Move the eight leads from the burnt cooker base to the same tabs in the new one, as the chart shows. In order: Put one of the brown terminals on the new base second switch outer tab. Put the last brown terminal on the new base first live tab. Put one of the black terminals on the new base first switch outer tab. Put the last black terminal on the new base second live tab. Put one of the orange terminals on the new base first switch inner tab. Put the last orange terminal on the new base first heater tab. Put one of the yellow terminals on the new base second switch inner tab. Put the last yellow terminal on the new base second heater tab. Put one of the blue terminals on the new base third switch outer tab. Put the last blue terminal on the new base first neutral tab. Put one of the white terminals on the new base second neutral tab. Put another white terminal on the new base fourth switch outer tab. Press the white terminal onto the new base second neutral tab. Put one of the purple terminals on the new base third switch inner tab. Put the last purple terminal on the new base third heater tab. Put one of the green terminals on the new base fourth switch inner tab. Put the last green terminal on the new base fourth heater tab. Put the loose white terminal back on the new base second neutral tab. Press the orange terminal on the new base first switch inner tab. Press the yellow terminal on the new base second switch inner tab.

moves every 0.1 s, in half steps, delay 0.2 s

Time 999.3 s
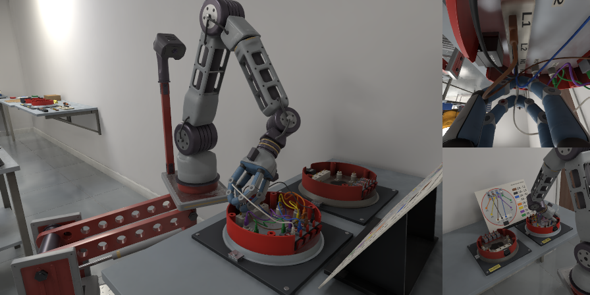C516 R506583415447569450568499427000t519495645i518509647m482504646r482495646e499466489

R500502502495500505500
hold
R500504500
hold
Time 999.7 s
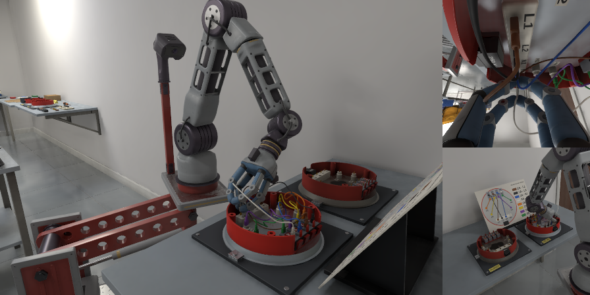C516 R506583416445565448568498427000t519495645i518509647m482504646r482495646e501467489

R502502500
R502502500
hold
R498502498
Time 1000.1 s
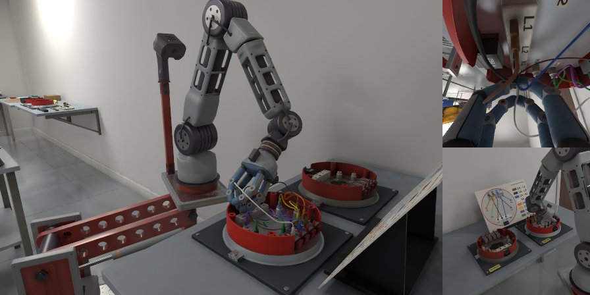C516 R507584416445565448568498427000t519495645i518509647m482504646r482495646e501467488

hold
R498502500
R498504502
R496502503
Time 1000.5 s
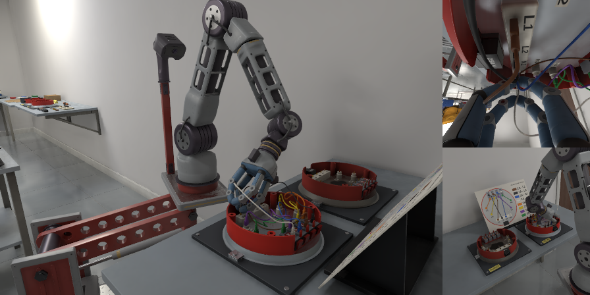C516 R506584416445565448568498427000t519495645i518510647m482504646r482495646e501467488

hold
hold
hold
R500504500
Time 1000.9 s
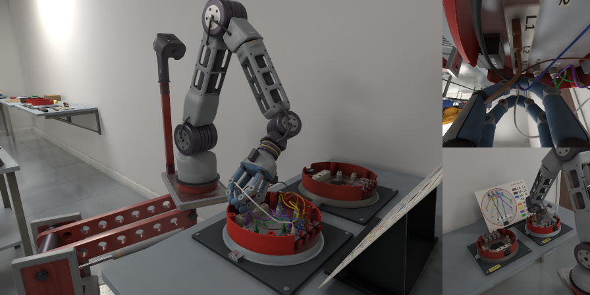C516 R506584416445565448568498427000t519496644i518510647m482504646r482495646e501467489

R500504498t499537470
R502504498
hold
R502502500
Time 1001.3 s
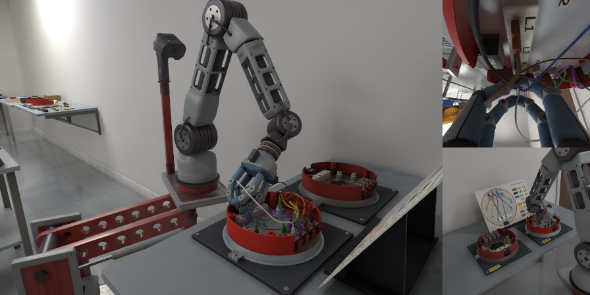C516 R506584416445565448568498427000t518496644i518510647m482504646r482495646e501467488

R502500498
hold
hold
hold
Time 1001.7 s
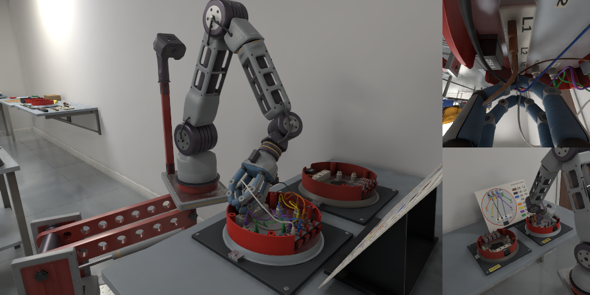C516 R507584415445565448568498426000t518496644i518510647m482504646r482495646e501467488

R498502502495492495500
R495502505490484490500
R495504505493488493500
hold
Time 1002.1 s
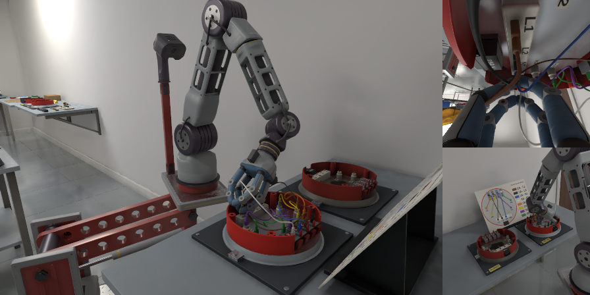C516 R506584415451565442572493431000t517496644i518510648m482504646r482495646e499466490

hold
hold
Ri500444444m500460467r500540468
Rm500499498r500500499
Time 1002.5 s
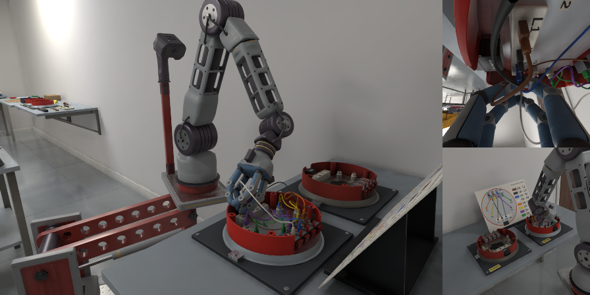C516 R506585416452565441573492432000t517497644i518511648m482504647r482495646e499465491

Rm500504500r500497500
hold
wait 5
R498504502
hold
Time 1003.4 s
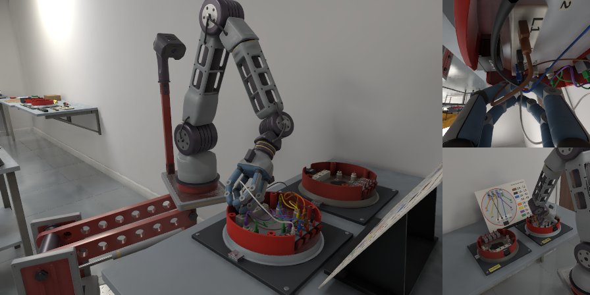C516 R506585416452565441573492432000t517497644i518511648m482508647r482492646e499465491

R498506500
hold
hold
R500504502
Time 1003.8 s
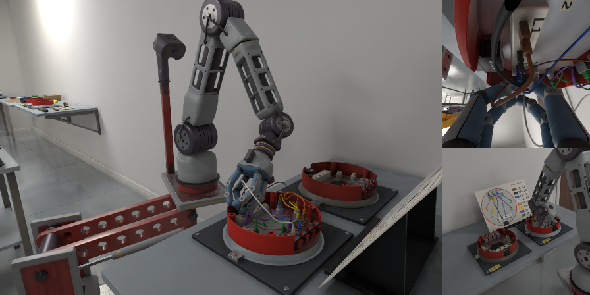C516 R506585416452565441573492432000t517499642i518512648m482508647r482492646e499466490

hold
hold
Rt501531476
Rt503503499
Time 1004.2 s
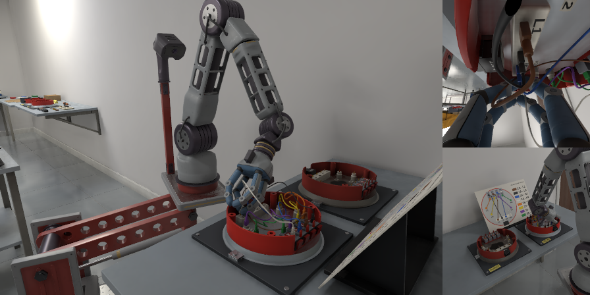C516 R506585416452565441573492432000t517500642i518513648m482508647r482492646e499466490

Rt504504498
Rt506506498
Rt503521491
R491506508502500502500t501524490
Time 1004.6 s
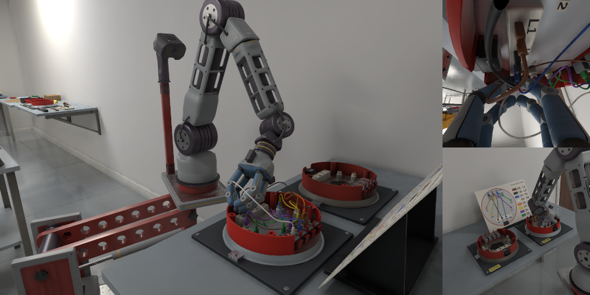C516 R507585415453565440573491432000t521486648i518501644m482508647r482492646e499466490

hold
hold
hold
hold
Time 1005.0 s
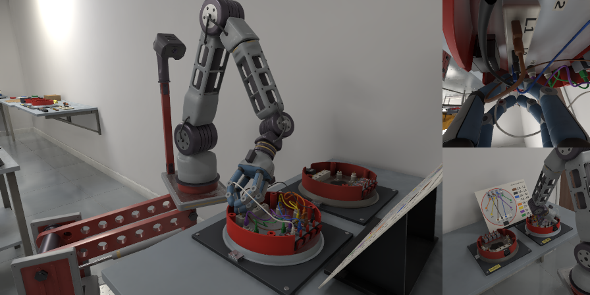C516 R507585415453565440573490433000t523486648i518501644m482508647r482492646e499466490

Ri500480484
Ri500505497
Ri500508498
Rt500520490i500503496
Rt501517491i500490493
Ri500481491
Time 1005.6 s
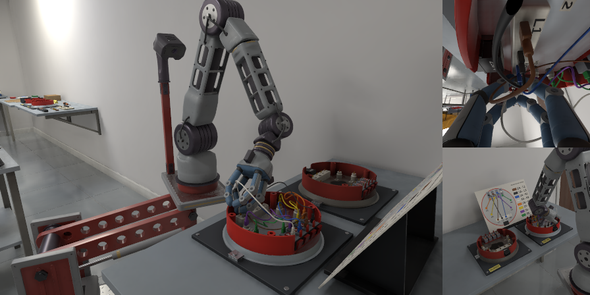C516 R506585416453565441573492432001t523496645i518513644m482508647r482492646e499465491

hold
hold
Rt500516491i500484493
Rt501517490
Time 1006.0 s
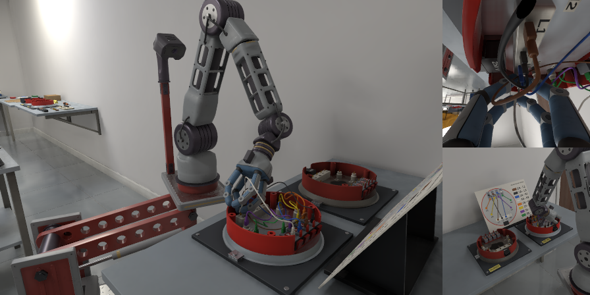C516 R506585416452565441573492432000t524497645i518512643m482508647r482492646e499466490

Rt501518490
Rt501519490
Ri501486494
Ri501486494
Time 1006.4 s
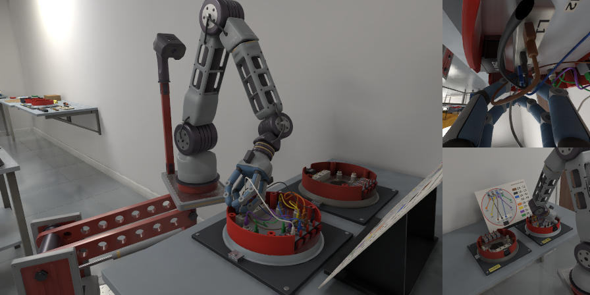C516 R506585416452565441573492432000t526497645i518512642m482508647r482492646e499466490

hold
R503500493
R505498491
R505496491
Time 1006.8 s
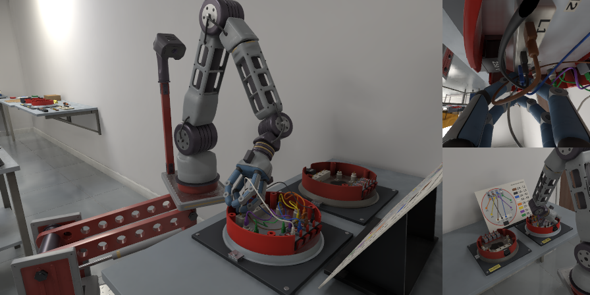C516 R505585416452565441573493432000t527498645i518512642m482508647r482492646e499465490

R502492489
R502486489
R505486491
hold
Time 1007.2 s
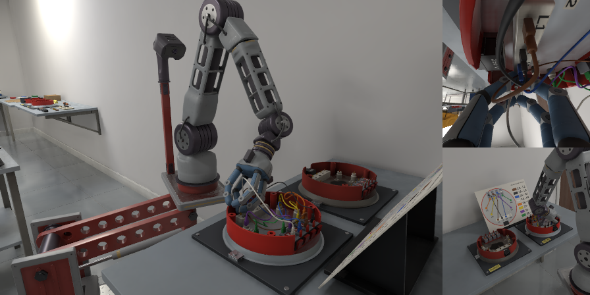C516 R505584415453565441574493433000t528498645i518511642m482508647r482492646e498465491

hold
Rt494507496
Rt487496497
Rt488494494
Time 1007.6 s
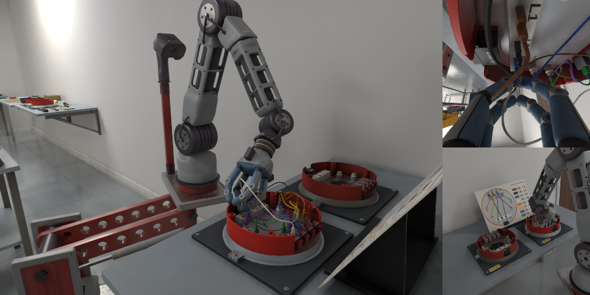C516 R506583414452565441573492432000t528500645i518512643m482508647r482492646e497465491

Rt491498490
Rt495507489
Rt497512491
hold
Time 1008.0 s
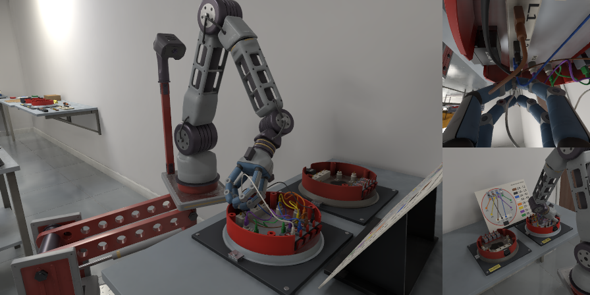C516 R506583414453565441573492432002t515488641i518505640m482508647r482492646e497465491

hold
hold
Rt502503502
Rt508505508
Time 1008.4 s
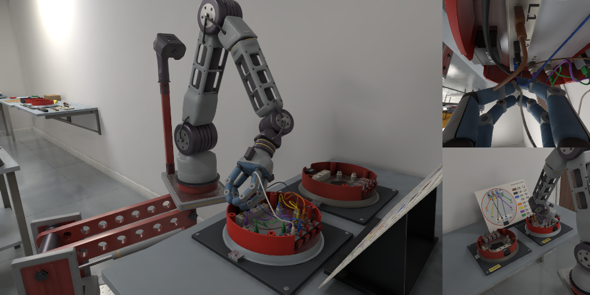C516 R506583414453565441573492432000t511492638i518507641m482508647r482492646e497465491

Rt508506507
Rt507508503i500491496
Rt505508500i501493497
Rt505507500i502494497
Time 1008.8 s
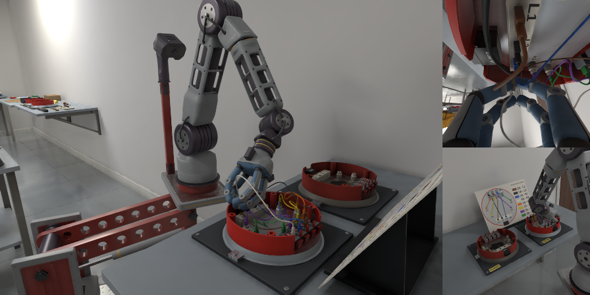C516 R506583414452565441573492432000t518490647i518507641m482508647r482492646e497465491

Rt507506500i503495498
hold
hold
hold
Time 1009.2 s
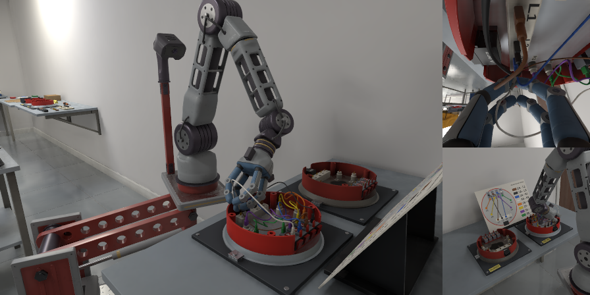C516 R506583414452565441573492432000t524492650i518507641m482508647r482492646e497465491

Rt499500500i500499500
Rt499500500i500499500
hold
Rt500501500i500499499
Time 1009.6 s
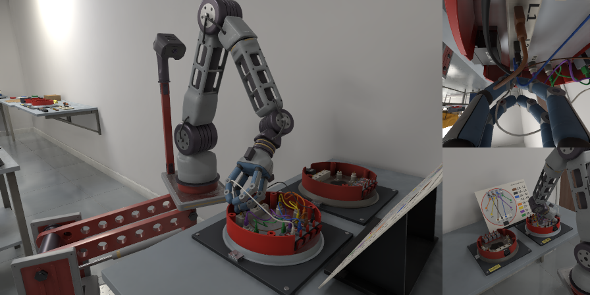C516 R506583414452565441573492432000t526492650i518508642m482508647r482492646e497465491

hold
Ri500498498
hold
hold
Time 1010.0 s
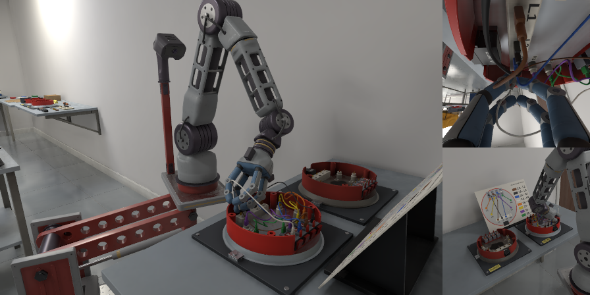C516 R506583414452565441573492432001t526491651i518508641m482508647r482492646e497465491

hold
Rt489501493i500499501
Rt487493494
Rt488490493i500499502
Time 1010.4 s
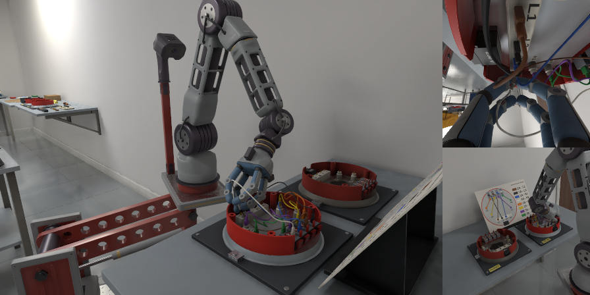C516 R506583414452565441573492432001t526491650i518507641m482508647r482492646e497465491

Rt495500490i500497501
Rt500507497i500499500
Rt505509502i500499501
Rt507507506i500500502
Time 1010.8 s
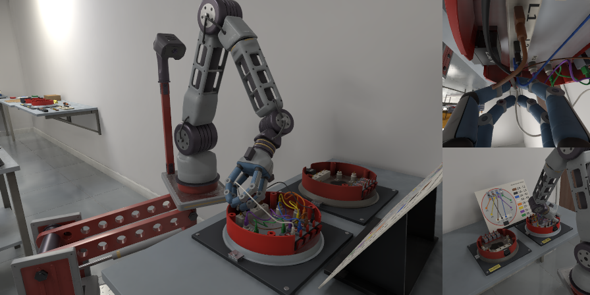C516 R506583414453565441573492432005t512486640i518507643m482508647r482492646e497465491

Rt512512504i500498502
Rt515515501i500496501
Rt515513499i500492499
Rt508510497i500488495
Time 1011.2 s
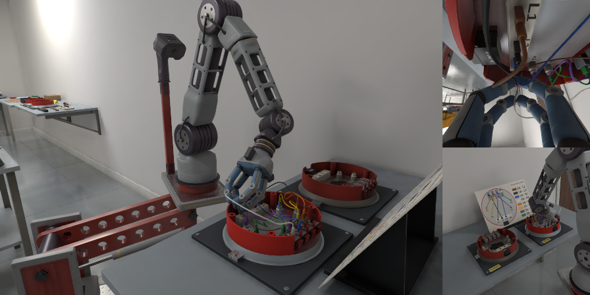C516 R506583414452565441573492432001t521494648i518511647m482508647r482492646e497465491

Rt496506494i500484491
Rt486493496i500486492
hold
Rt490497495i500499497
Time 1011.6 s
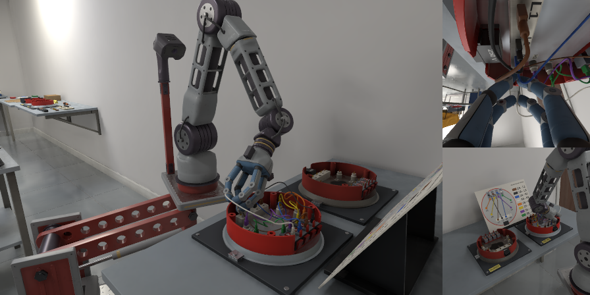C516 R506582415453565441573492433000t527496648i518508646m482508647r482492646e497465492

Rt496501497
Rt501503500i500505500
Rt503502502i500505501
Ri500504503
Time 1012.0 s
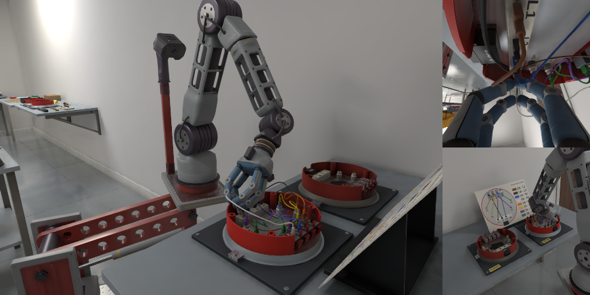C516 R506582414452565441573492432000t515492644i518506643m482508647r482492646e497465491

Rt502501501i500502503
Ri500499503
Rt501489501i500510501
Ri500511498
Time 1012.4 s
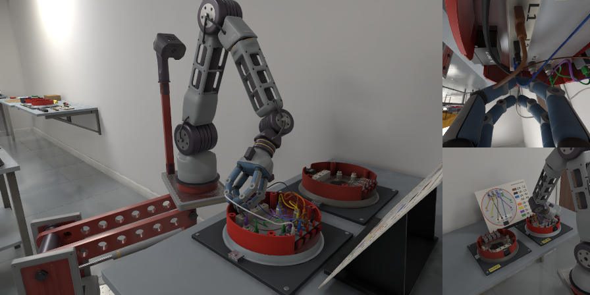C516 R506583414453565441573492432001t518493646i518510645m482508647r482492646e497465491

hold
Ri500506498
Ri500501501
Ri500498502
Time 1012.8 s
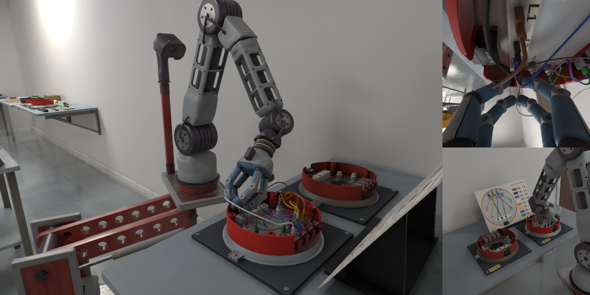C516 R506583414453565441573492432021t519483647i518519644m482508647r482492646e497465491

hold
Ri500498501
Ri500499501
hold
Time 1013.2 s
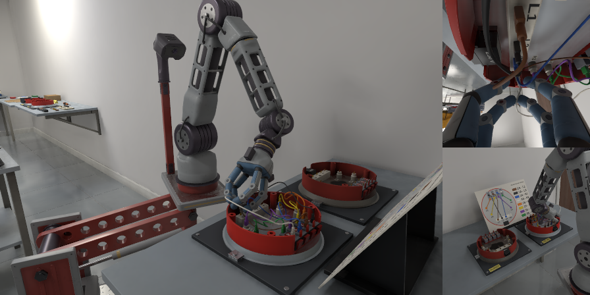C516 R506583414452565441573492432021t519482647i518519646m482508647r482492646e497465491

hold
R500502498
R502504498
R504506497
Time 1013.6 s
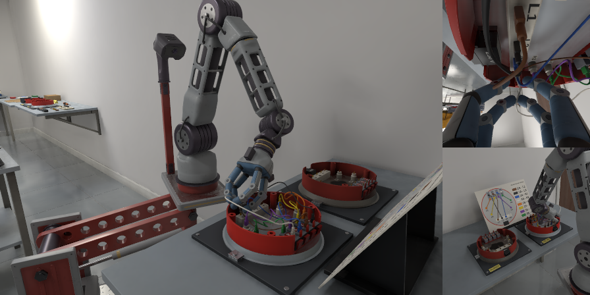C516 R506583414453565441573492432020t519482647i518518647m482508647r482492646e497465491

hold
R502502498
R500502500
hold
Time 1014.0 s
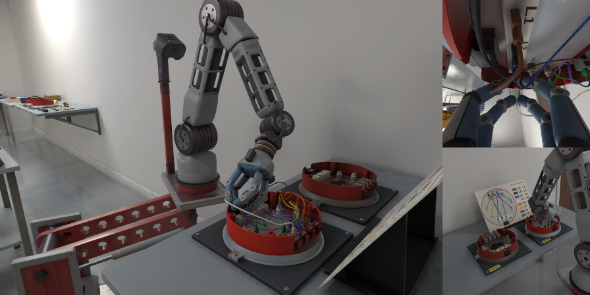C516 R506584414452565441573492432020t519482647i518518647m482508647r482492646e498465490

R500500500
Rt500509500i500491500
Rt500510500i500490500
Ri500491500
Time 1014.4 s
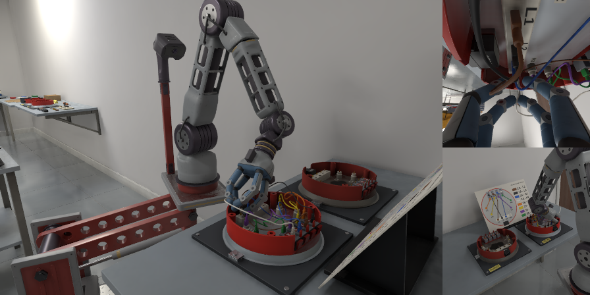C516 R506584414453565441573492432020t519482647i518518647m482508647r482492646e498465490

hold
Rt500502499i500494499
Rt500503499i500491498
Rt499504498i500489496
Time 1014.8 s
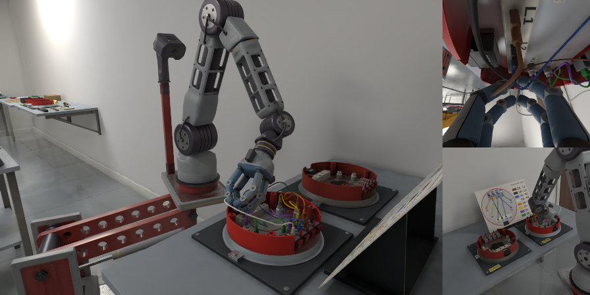C516 R506584414453565441573492432004t519491647i518511648m482508647r482492646e498465490

Rt499505497i500488495
Rt499507497i500488494
Ri500488493
hold
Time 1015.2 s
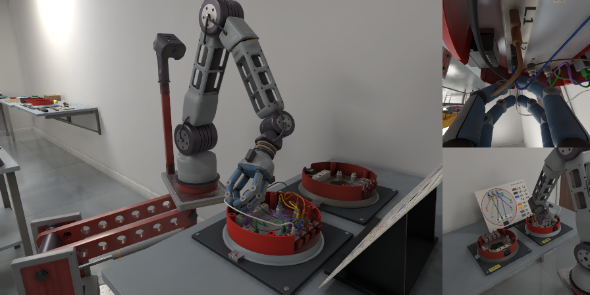C516 R506584414453565441573492432002t518491647i518509647m482508647r482492646e498465490

hold
Rt501500500i500500501m500496500r500503500
Ri500501501m500495500r500505500
Rm500495500
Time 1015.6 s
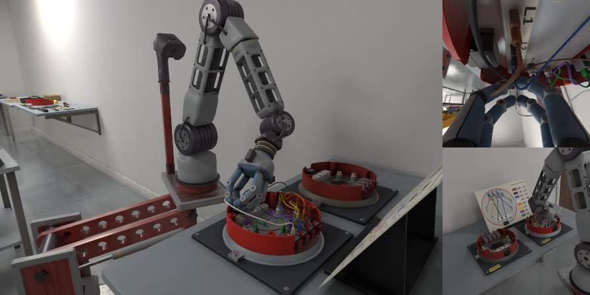C516 R506584414453565441573492432002t518491647i518508646m482508647r482492646e498465490

Rm500494499r500506499
Rt500502499i500496499m500497499r500503499
Rt500508496i500487494m500489494r500511494
Rt500514493i500479490m500480489r500519489
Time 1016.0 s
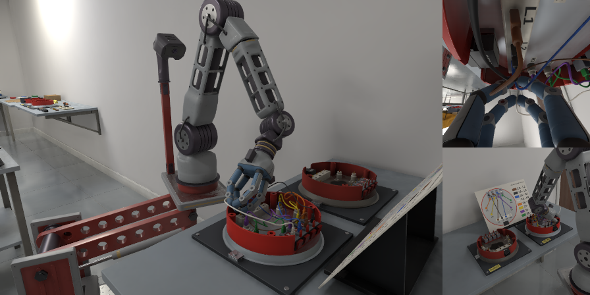C516 R506584414452565441573492432004t518490647i518510648m482506648r482494647e498465490

Rt500517492i500475487m500476486r500524486
Ri500476487
hold
hold
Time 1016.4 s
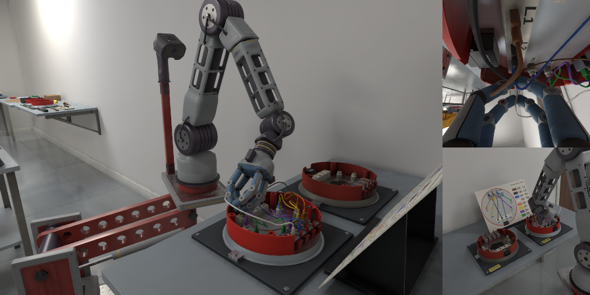C516 R506584414452565441573492432000t518492646i518508647m482505647r482495647e498465490

Rt500516492
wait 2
R500496500500502502500
R498494500501504506500
R495494497501508508500
R493496495501510508500
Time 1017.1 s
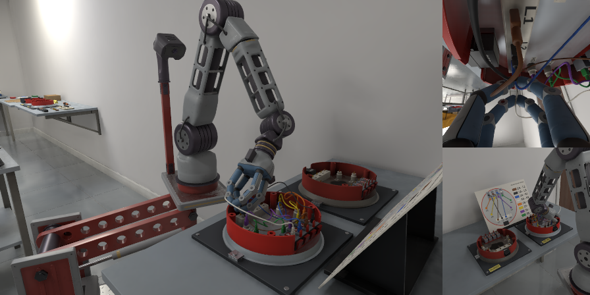C516 R506583414451565441573493432000t518492646i518508647m482505647r482495647e499466490

R491498493499508508500
R488502492499506508500
R493508493
R495510497500502502500
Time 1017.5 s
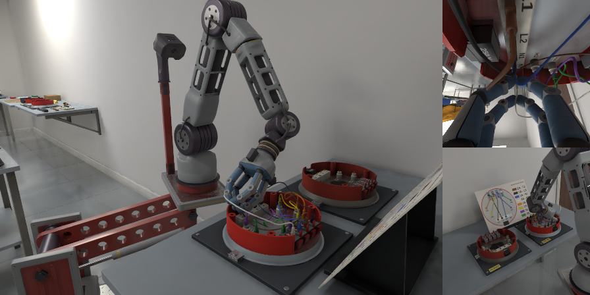C516 R504583413444562445569498427000t518492646i518508647m482505647r482495647e501467487

R498510498
R500510498
hold
R500502500
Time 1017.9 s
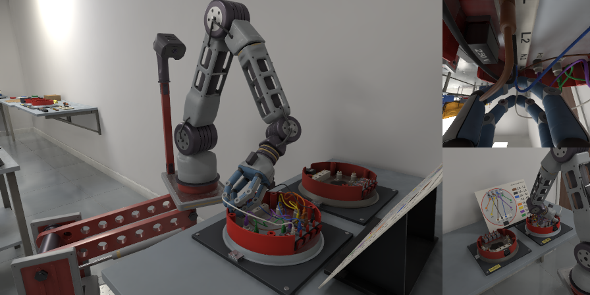C516 R503585412442561446568499426000t518492646i518508647m482505647r482495647e503468485

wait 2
R500502502
R503502504
R503502504
R503500504502500498500
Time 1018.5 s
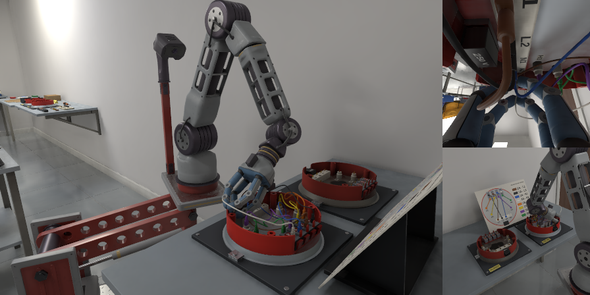C516 R504586412442561446568499426000t518492646i518508647m482505647r482495647e503469485

R505500503
R504500501502500498500
R502500502504500497500
R502498502504500497500
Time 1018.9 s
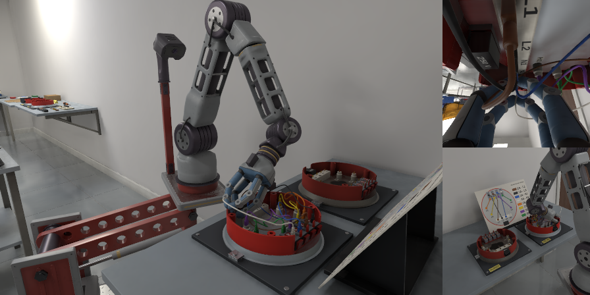C516 R504586413443562446568499426000t518492646i518508647m482505647r482495647e503468485

R502500502504500497500
R502500502503500495500
R502500502503500495500
R502500502503500495500
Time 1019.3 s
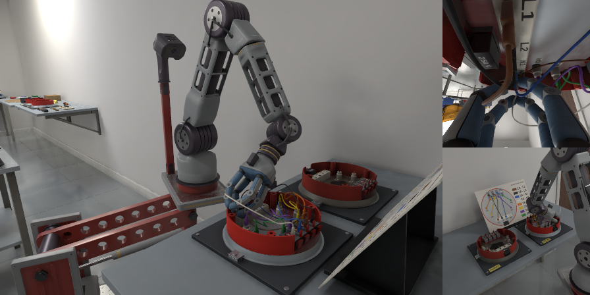C516 R505586413444565448568499426000t518492646i518508647m482505647r482495647e502468486

R503500504505500495500
R503500504505500495500
hold
hold
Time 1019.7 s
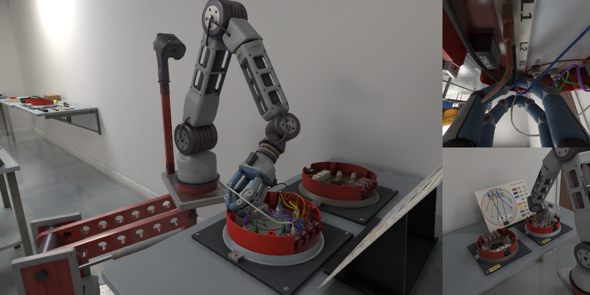C516 R505586414447568450568499426000t518492646i518508647m482505647r482495647e500467487

hold
hold
R500500502504500497500
R500500502505500495500
R500500500503500495500
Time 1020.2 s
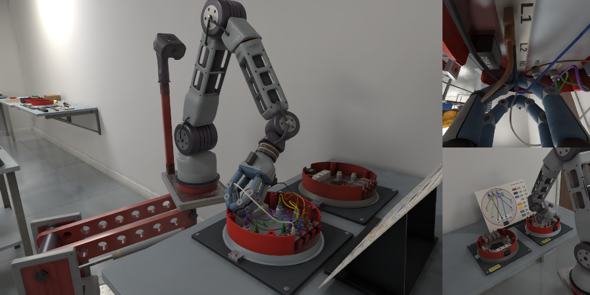C516 R505586414447569451568499426000t518492646i518508647m482505647r482495647e500467487

hold
hold
Rt500520489i500471483m500471482r500529482
Rt500530481i500458469m500458467r500541468
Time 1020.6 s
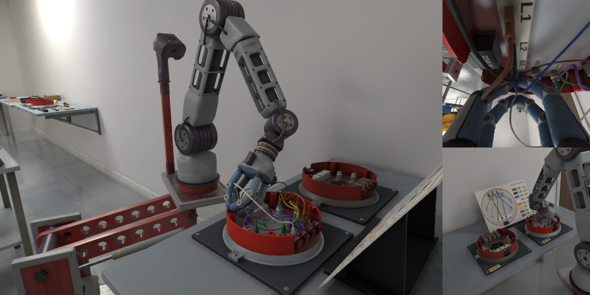C516 R505586414449571452568499426000t518492646i518508647m482505647r482495647e499466487

Rt500535475i500453459m500453457r500547458
hold
Ri500453459r500547458
Rt501534475
